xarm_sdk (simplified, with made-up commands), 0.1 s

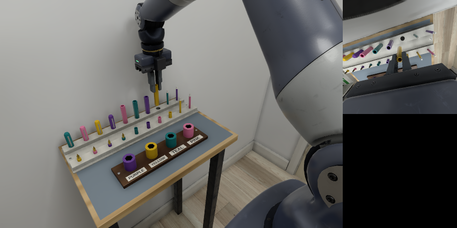R 622 -84 105, 0 0 -100, 0 -100 0, 14. Base. Camera 81 258 434, 66 -49 -57, -61 -79 -3
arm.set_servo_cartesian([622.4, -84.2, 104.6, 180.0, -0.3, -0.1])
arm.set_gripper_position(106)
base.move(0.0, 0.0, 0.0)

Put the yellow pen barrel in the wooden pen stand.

arm.set_servo_cartesian([586.4, -54.8, 114.9, 180.1, 0.0, 0.0])
arm.set_gripper_position(2)
base.move(0.1, 0.1, 0.0)
